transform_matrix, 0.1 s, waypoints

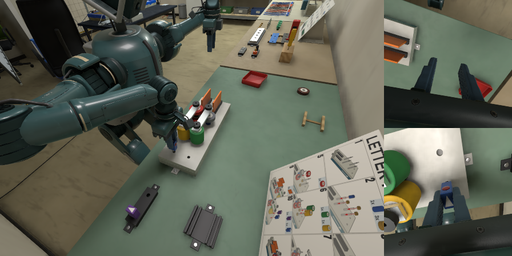R 334 -211 94, -1 0 -100, 1 -100 0, 17. L 284 265 244, 1 0 -100, -9 100 0, 37. Base. Camera 587 -521 542, -34 63 -70, 90 44 -5
right matrix: 1.000 0.009 -0.010 0.334 0.009 -1.000 -0.002 -0.211 -0.010 0.002 -1.000 0.094; gripper: 0.017
left matrix: -0.996 -0.090 0.007 0.284 -0.090 0.996 0.002 0.265 -0.007 0.001 -1.000 0.244; gripper: 0.037
base: 0.000 0.000 0.000

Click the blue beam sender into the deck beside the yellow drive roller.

right matrix: 1.000 0.011 -0.002 0.335 0.011 -1.000 -0.008 -0.210 -0.002 0.008 -1.000 0.085; gripper: 0.000
left matrix: -0.995 -0.100 0.003 0.284 -0.100 0.995 -0.005 0.264 -0.002 -0.005 -1.000 0.243
